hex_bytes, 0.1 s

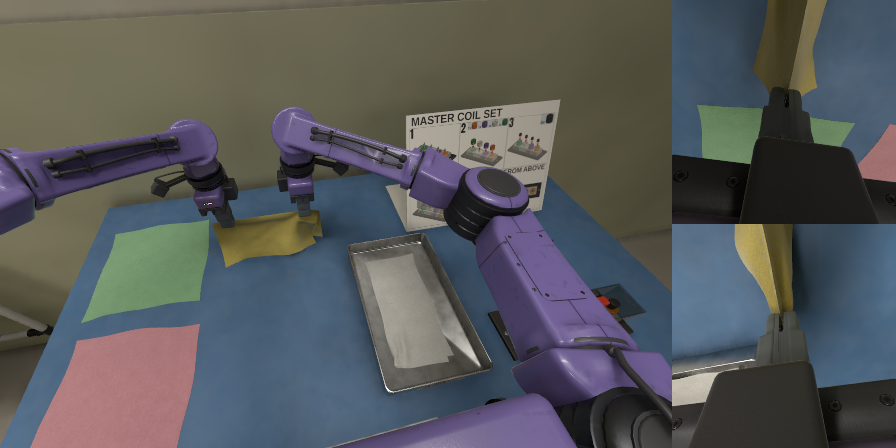R -76 480 445, 0 100 0, -15 0 99, 2. L -254 488 417, 0 100 0, 16 0 -99, 2. Base. Head -12 50. Camera 603, 0 77 64, 100 0 0

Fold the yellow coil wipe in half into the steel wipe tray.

7FB7B379C800800858FFF80680D7917F5800848FFF800800800800800
